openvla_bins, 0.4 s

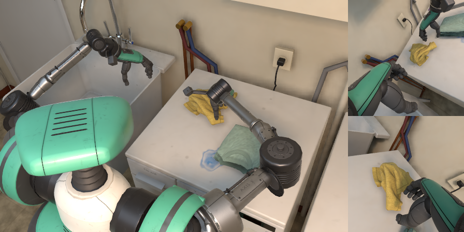R 161 -23 1273, 10 67 73, 18 -74 65, 52, tips 15 12 125, 21 81 126, 4 78 125, -12 78 122, -28 80 109. L -132 -138 1266, 10 70 71, -91 36 -23, 72, tips 15 -3 124, 21 -91 125, 4 -91 125, -12 -92 121, -28 -93 108. Base. Camera 1831, -9 -69 -71

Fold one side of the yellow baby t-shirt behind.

125 141 137 125 122 123 108 128 133 128 128 124 128 128 126 128 128 126 128 128 126 128 128 128 128 128 128 128 193 128 128 128 128 128 128 128 128 128 128 128 128 128 128 128 128 128 128
